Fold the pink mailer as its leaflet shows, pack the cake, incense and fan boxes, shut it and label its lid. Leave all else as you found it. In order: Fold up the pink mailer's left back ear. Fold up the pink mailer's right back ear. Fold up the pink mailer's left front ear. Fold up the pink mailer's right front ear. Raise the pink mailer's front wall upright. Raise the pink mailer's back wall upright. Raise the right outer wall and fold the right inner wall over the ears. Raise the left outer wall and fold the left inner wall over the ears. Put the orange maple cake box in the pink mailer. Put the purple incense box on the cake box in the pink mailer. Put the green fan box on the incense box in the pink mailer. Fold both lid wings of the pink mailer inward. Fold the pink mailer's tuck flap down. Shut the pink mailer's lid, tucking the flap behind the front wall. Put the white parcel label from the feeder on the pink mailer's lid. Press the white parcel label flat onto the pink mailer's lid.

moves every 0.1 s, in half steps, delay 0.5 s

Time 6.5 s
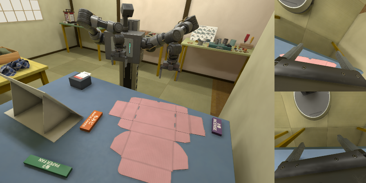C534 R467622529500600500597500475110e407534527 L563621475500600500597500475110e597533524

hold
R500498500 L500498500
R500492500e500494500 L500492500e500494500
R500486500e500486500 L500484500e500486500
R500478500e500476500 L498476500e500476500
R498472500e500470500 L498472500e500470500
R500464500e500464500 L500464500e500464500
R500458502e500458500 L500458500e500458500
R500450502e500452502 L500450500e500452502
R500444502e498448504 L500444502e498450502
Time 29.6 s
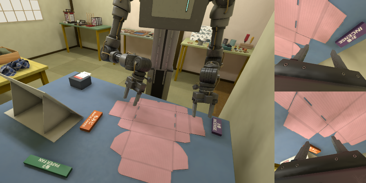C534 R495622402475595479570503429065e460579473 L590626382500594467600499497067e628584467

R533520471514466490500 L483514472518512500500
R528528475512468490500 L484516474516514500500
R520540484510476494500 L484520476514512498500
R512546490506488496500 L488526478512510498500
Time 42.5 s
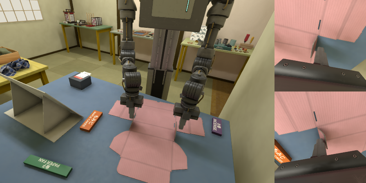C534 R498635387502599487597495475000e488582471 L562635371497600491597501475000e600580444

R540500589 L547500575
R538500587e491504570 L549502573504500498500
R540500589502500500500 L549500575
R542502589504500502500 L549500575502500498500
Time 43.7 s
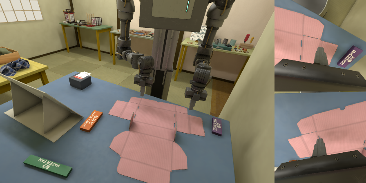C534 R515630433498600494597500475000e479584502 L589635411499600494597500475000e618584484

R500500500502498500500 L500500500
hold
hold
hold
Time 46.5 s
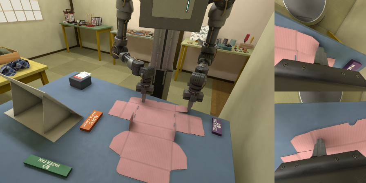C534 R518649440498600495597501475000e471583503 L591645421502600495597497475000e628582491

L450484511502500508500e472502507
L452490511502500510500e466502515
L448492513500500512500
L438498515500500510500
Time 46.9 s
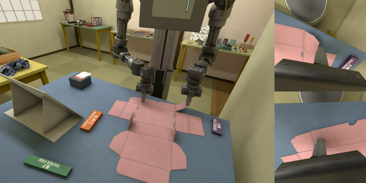C534 R518649440497600495597501475000e471583503 L586637422502600495597496475000e629582489

L436512517500500508500
L440528513500500508500
L456542511
L470546509
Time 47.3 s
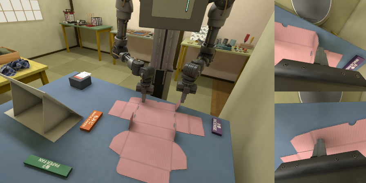C534 R518649440498600495597501475000e471583503 L577633424498600495597501475000e625583488

L488538504
L498526500
hold
hold
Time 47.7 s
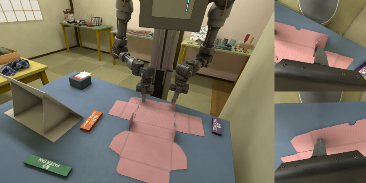C534 R518649440498600495597501475000e471583503 L565637427492600495597506475000e623583487

hold
R486484504
R470464509
R444464513
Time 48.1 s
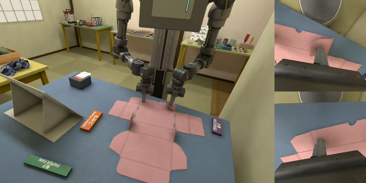C534 R518649440498600495597500475000e471583503 L563643428492600495597507475000e623584484

R428482519
R416496524
R416498522
R416498522
R422500520
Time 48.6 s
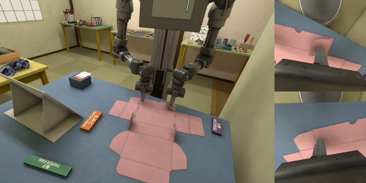C534 R516645440498600495597500475000e471583506 L563643428492600495597507475000e623584485

R452512513 L500502500
R484524502500500504500
R500526498
R498520498
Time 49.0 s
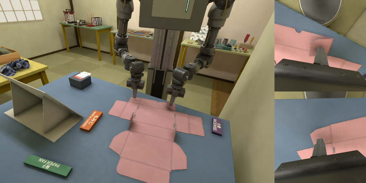C534 R501643445499600495597500475000e472580519 L563643428492600495597507475000e623584485

R500514500
R502510500 L500502500
R502508500 L496510500
R502506500 L490518500
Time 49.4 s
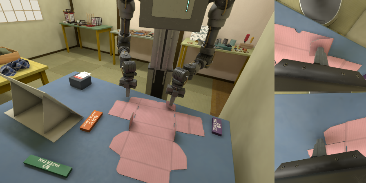C534 R491645448498600495597500475000e476579525 L563643428492600495597507475000e623584484

R500506500 L490522500
R500506500 L494518500
R506504500 L498514500
R512502498 L498510500
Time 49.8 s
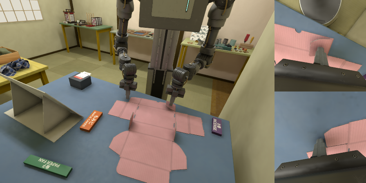C534 R491648447497600495597502475000e472579523 L563643428492600495597507475000e623584484

R516502496
R514500496
R512494496
R512486496
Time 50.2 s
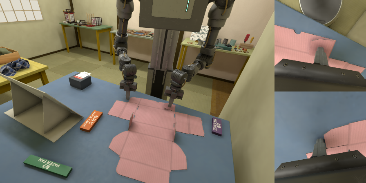C534 R491649447497600495597501475000e471579523 L561647428492600495597507475000e623584483

R514476494
R518470494
R522462494 L498508502
R528460491
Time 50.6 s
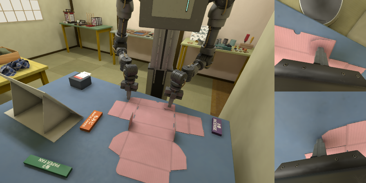C534 R492649447497600495597502474000e470579521 L561647428492600495597507475000e622584482

R534460489
R540464487
R546468487
R550476487
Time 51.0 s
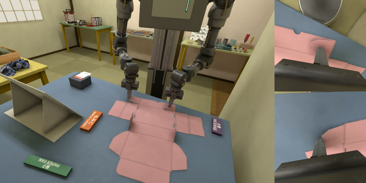C534 R493646447496600496597503474000e470579521 L561647428492600495597506475000e623584482

R550484487496500492500e522506490
R544490487494500490500e526504501
R550492485492502488500e522504498
R560498485492500490500e506506482
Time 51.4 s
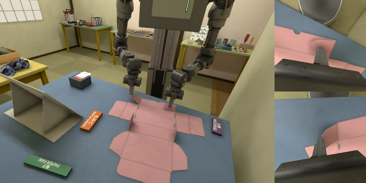C534 R497637446496600496597503474000e471580520 L561647428493600495597506475000e623584482

R564512483492500490500e495506470
R560528483494500490500e487504466
R546542487e483504464 L500496502
R530546491e485504468 L504484500
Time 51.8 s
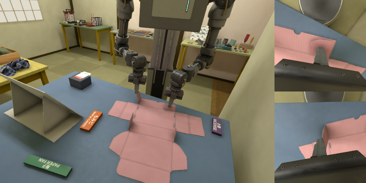C534 R506633443499600493597499475000e474581517 L561647428492600495597507475000e623584482

R516546496e487502474 L510470498
R508540498 L516464496
R504532500 L522462496
R504520500 L526464493
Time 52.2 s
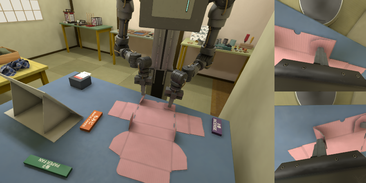C534 R518635440506599488596491474000e473582512 L561647428492600495597507475000e623584482

R502510500 L534468491500500496500
L540474489500500494500
L546484487500500492500
L544492487500500494500
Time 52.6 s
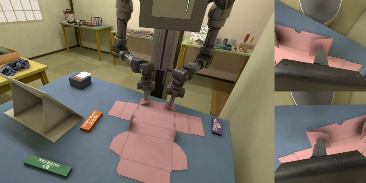C534 R522644439507599488596490474000e470583506 L563642428492600495597507475000e622583485

L530498491
L514498498500500498500
hold
L500500500
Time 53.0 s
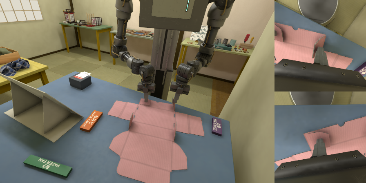C534 R523647439507599488596490474000e470583505 L569636426493600495597505475000e623583488

hold
hold
hold
hold
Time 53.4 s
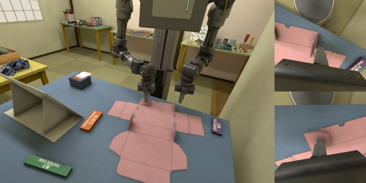C534 R523647439507599488596490474000e470583505 L575635424496600495597503475000e624583489

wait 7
R496488500
R490474502
R482460504
R474454507
R464456509502500502500
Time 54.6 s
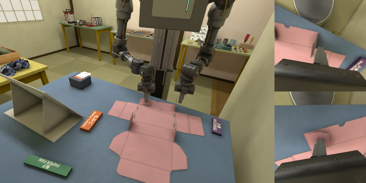C534 R523647439507599488596490474000e470583505 L575635424496600495597502475000e624583489

R456464511504500506500
R450478515506500510500
R450484513506500510500 L498500494
R462464511 L491500466498500500500
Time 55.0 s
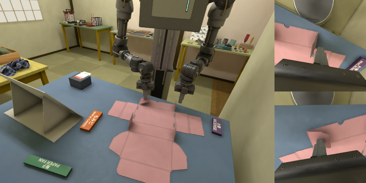C534 R520641439507599488596490475000e471582508 L575635424496600495597502475000e624583489

R482436512502500504500 L483500434494500500500
R509436532 L478500412492500500500
R527460551500500504500e470494515 L478500412492500500540
R539492565e450492509 L479506432492500502540
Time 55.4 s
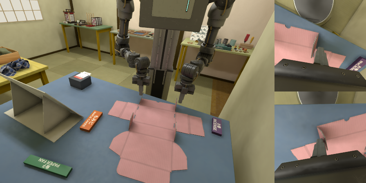C534 R512635442503600491597495474000e475581515 L575635424496600495597502475000e624583489

R539518563498500502500e442494493 L481514458494500502540
R529550545498500502500 L484520476494500500540
R516574522 L486520476494500500540
R506588502502500502500 L487522474494500500540
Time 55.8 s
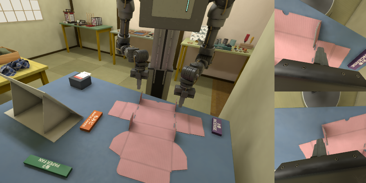C534 R510625446501600492597497474000e476581519 L572635412496600492597501475000e620584481

R500588496 L485522472496500500540
R498558496 L484522474496500500540
R498526500 L484520476494500502500
L484520478494500502500
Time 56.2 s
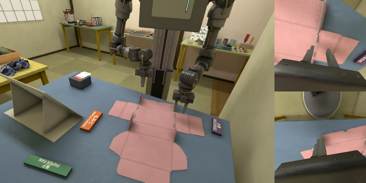C534 R516629457498600490597499474000e465579518 L568638403496599487597501475048e617585472

L488518478
L492512484498500500500
L496504492498500500500
hold
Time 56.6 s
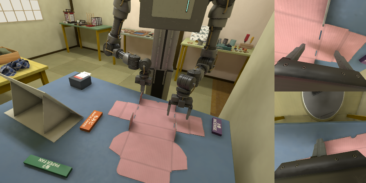C534 R516643456497600491597500474000e456580506 L565642398496599485597500475106e618585466

hold
hold
hold
R498500496 L500500498
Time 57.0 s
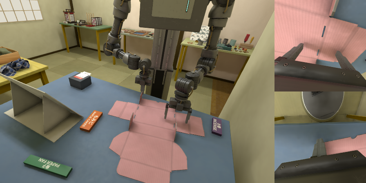C534 R516643456498600491597500474000e456580506 L563645394496598482597500475110e617584462

R496500494500498500500 L500502496
L500506498
L500510500
L500512500
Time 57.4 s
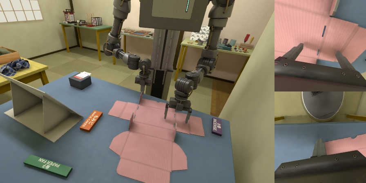C534 R516643456498600491597500474000e457580506 L563645394495598482597500475110e617584462

L500510500
L500508500
R498500498 L500506500
R496500486 L500506500
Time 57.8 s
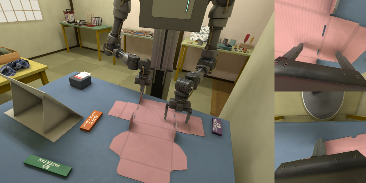C534 R516643456498600491597500475000e457580507 L563646394495598482597500475110e617584462

R494496476 L500508500
R495482472498500500500 L500518502
R496466476496500502500 L502530502
R496458476496500502500 L502534502
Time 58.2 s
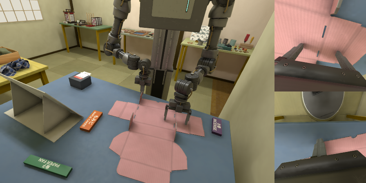C534 R516643456498600491597500475000e457580507 L563648394495598482597500475110e617584461

R493460470496500502500
R491464462
R489468458496500502500
R489472454
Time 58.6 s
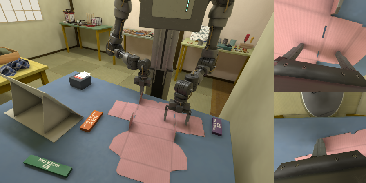C534 R515641452498600490597500475000e460580509 L563648394495598481597500475109e617584461

R489476450496500500500
R489482446496500500500
R487488444494500502500
R487494440
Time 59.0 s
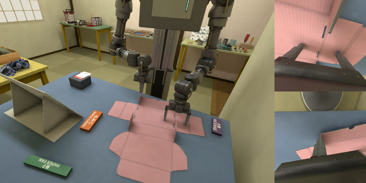C534 R513634447497599488597500475000e466581511 L562648394495598481597500475109e617584461

R487500440496502500500
R487508440496502500500
R487512442496500502500
R487516452496500502500 L504534504500502500500
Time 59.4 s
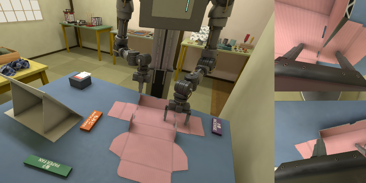C534 R511629439497599486597500476000e472582511 L562648393495598480597500476109e617584460

R489518462 L504532504496502500500
R494516476498500500500 L504532504482502502500
L502532504470502507500
L502530504464502509500
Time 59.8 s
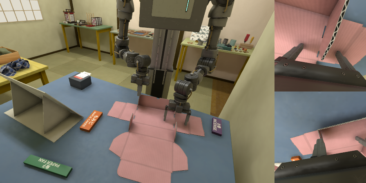C534 R509629429496598483597500475000e474584505 L562648393495598480597500476109e617584460

R498510498502500502513 L502530504466502509500
R498504498 L504532504478502504500
R496496494500500500500
R498472478e534504497 L504534504
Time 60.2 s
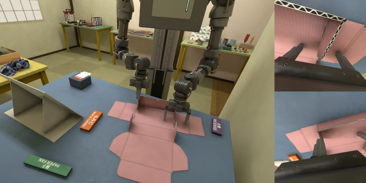C534 R508631423496598481597499475000e474584500 L562648394493596472597500476109e621584460

R493450460
R487456436
R478480416
R474496402498500502500
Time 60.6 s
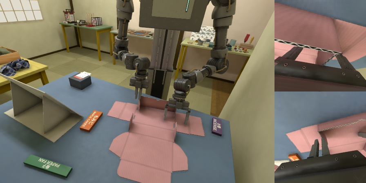C534 R507630423495598482597500475013e473584499 L562648394489589455597500477110e632582456

R474500400498500502496
R476500400
R476500402498500500495
R476500402
